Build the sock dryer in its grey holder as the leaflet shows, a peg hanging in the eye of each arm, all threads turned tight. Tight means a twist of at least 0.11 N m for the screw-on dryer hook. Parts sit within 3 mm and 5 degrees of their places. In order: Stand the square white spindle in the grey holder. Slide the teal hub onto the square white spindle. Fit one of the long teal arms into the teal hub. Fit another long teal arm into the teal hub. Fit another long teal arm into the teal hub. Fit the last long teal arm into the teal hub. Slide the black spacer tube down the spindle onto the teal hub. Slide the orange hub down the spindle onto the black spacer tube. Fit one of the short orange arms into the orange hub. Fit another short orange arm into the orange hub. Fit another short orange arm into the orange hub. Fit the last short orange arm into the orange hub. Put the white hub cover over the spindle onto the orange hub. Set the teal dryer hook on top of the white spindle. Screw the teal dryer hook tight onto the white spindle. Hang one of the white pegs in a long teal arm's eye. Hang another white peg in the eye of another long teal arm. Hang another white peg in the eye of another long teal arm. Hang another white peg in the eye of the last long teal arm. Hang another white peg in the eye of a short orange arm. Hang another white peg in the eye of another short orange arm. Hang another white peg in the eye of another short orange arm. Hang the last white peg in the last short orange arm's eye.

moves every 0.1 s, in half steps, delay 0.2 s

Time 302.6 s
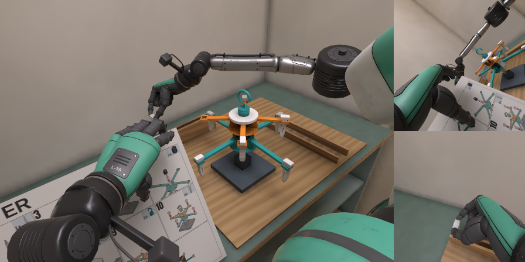C535 R458597417456582463436501577008t515530624i516563625m506544565r491541557l479541552e576562390 L474575332501574567463563431096t515512623i521394624m504394625r487393622l472396602e481617234

R578428458498452499500e567488534
R581430456497452501500m500501499r500501499l500501500e562490528
R582434454498452499500
R583436455498452499500
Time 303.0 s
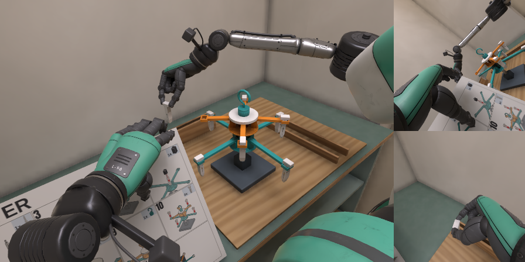C535 R474583409469582452416501555009t515530624i516563625m506545563r490542557l478541551e590559397 L474575332501574567463563431096t515512623i521394624m504394625r487393622l472396602e481617234

R584440453498452499500
R576452459498456499500
R559470466498466499500
R536492478498478499500
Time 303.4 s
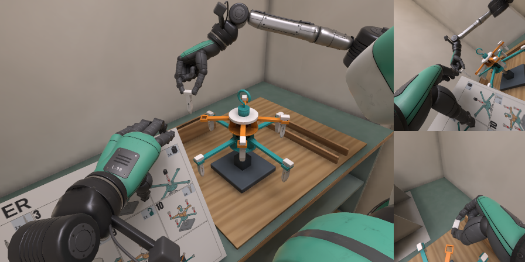C535 R491571400485582445404500527009t515530624i516563625m506546563r490542556l478542551e599558401 L474575332501574567463563431096t515512623i521394624m504394625r487393622l472396602e481617234

R516506490498488499500
R505510497
R500508500
hold
